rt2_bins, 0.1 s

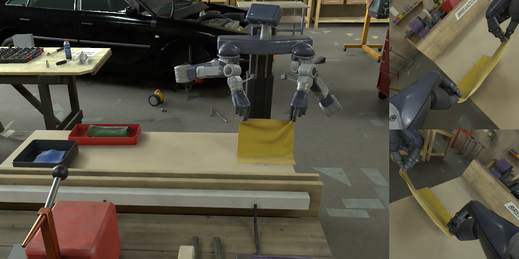R 506 -143 1003, -9 5 -100, 94 33 -7, 0, tips 13 41 125, 23 48 125, 4 51 125, -10 43 56, -22 42 51. L 508 91 1003, -9 -4 -100, -93 35 7, 0, tips 14 -45 124, 27 -48 125, 6 -51 126, -10 -42 56, -22 -42 51. Base. Camera 2216 -307 1744, -90 -4 -43, -4 100 -1

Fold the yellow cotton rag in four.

0 122 128 124 128 128 128 255 128 128 128 128 128 128 128 128 128 128 128 128 128 128 128 122 128 124 129 129 128 254 128 128 128 128 128 128 128 128 128 128 128 128 128 128 128 128 128 128
